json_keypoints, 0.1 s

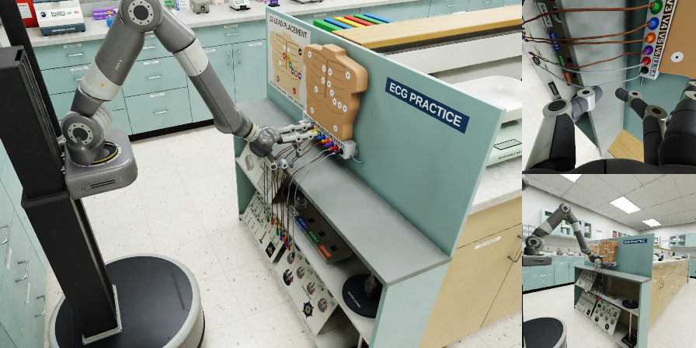R 675 -141 869, 75 -13 -64, 64 -11 76, 22, tips 0 -24 176, 30 125 157, 0 21 178, -30 123 158. Base. Camera 135 -1157 1580, 32 77 -56, 92 -39 -2
{"arm": {"points": [584.6, -126.2, 946.1, 661.8, -139.1, 852.7, 688.5, -143.5, 884.7], "thumb": [0.0, -23.7, 175.6], "index": [30.3, 124.8, 156.9], "middle": [0.0, 21.5, 177.9], "ring": [-30.3, 123.5, 158.2]}, "base": [0.0, 0.0, 0.000]}

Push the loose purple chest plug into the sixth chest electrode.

{"arm": {"points": [609.5, -119.5, 939.4, 688.5, -131.8, 847.4, 714.5, -135.7, 879.8], "thumb": [0.0, -23.9, 175.6], "index": [30.3, 124.8, 157.0], "middle": [0.0, 21.9, 177.8], "ring": [-30.3, 124.8, 156.9]}, "base": [-0.2, 0.0, 0.000]}
